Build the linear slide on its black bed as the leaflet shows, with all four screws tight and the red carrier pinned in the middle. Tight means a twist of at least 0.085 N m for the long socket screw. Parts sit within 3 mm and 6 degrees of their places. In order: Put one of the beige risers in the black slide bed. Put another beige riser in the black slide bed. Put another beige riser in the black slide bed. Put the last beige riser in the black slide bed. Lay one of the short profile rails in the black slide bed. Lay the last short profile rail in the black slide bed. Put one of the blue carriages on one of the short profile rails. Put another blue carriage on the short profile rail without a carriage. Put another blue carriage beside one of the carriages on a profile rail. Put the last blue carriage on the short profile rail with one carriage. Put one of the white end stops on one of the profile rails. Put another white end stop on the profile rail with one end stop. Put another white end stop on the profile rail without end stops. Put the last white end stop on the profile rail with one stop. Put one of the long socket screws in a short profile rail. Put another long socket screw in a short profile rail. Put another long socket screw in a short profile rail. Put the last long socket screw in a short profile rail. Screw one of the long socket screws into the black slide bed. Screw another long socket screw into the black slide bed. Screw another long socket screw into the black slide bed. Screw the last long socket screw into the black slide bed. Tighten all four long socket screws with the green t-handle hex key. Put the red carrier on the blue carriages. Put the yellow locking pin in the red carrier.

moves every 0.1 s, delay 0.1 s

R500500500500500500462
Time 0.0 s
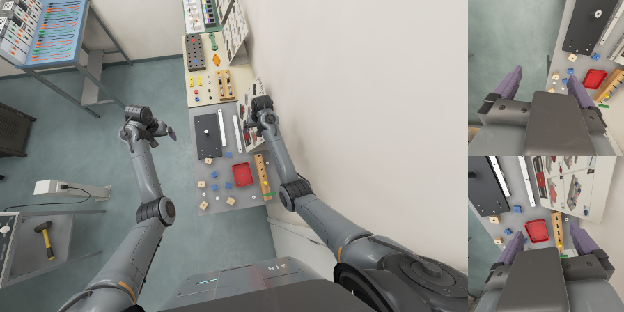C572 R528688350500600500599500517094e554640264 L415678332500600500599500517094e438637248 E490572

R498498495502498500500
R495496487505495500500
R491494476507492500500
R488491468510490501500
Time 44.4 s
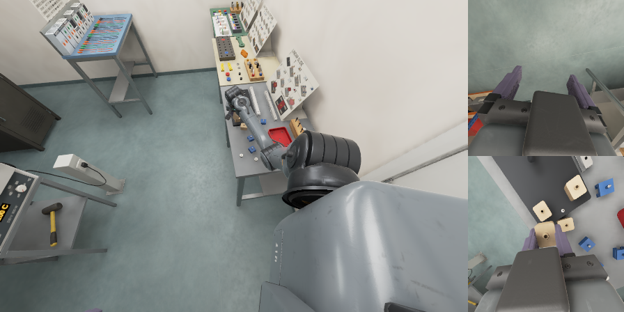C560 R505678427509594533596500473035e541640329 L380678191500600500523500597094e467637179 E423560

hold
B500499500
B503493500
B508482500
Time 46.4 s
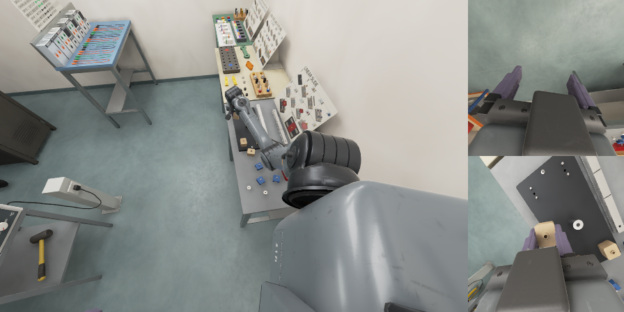C560 R504679424509594533597500475035e542641327 L384679186500600500521500598094e470638175 E423560

R500504508500496500500
R500508518500492500500
R501512528500488500500
R501516534500485500500
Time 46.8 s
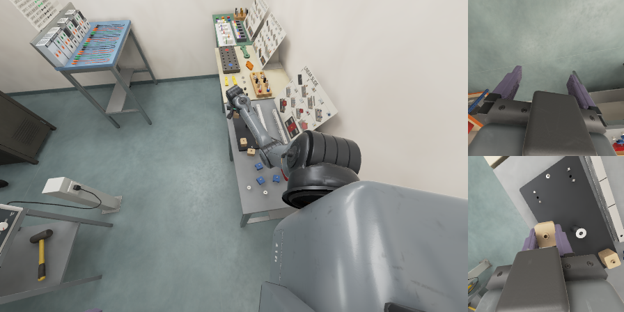C560 R504683432505594534599499486035e540638332 L383678186500600500521500598094e470638175 E423560

R501517536500483501500
R501517535501484501500
R501515529501486500500
R500513521500489500500
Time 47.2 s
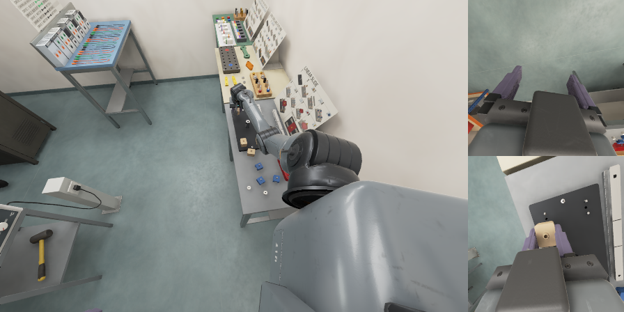C560 R505690446497594534600500510035e536628343 L384679186500600500521500598094e470638175 E423560

R500512512500494500500
R500510505
R500506501
hold
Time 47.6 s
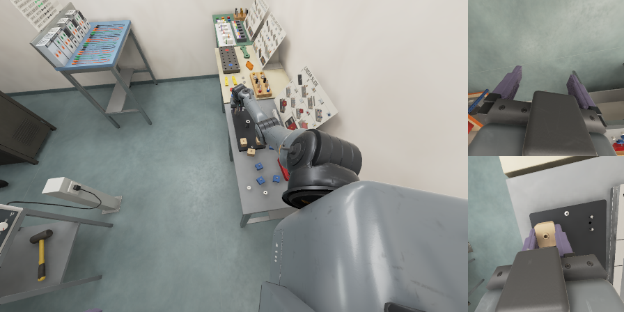C560 R504694449495594534599500515035e535624347 L384679186500600500521500598094e470638175 E423560

hold
hold
hold
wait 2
R501503500
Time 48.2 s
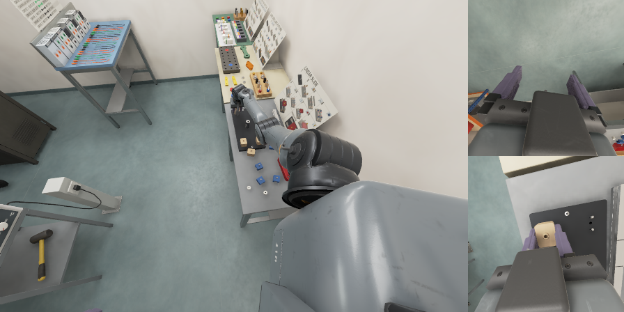C560 R504694450495594534599500515035e535624348 L384679186500600500521500598094e470638175 E423560

R501506500
R500506500
R499505501
R500506500
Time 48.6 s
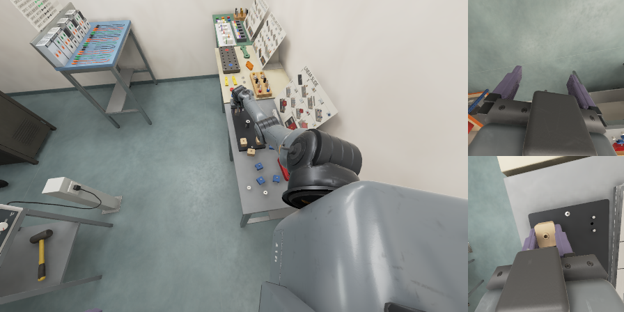C560 R505697450495594534599500515035e535623348 L383679186500600500521500598094e470638175 E423560

R500505500
R500503500
hold
hold
R500501500500500500515
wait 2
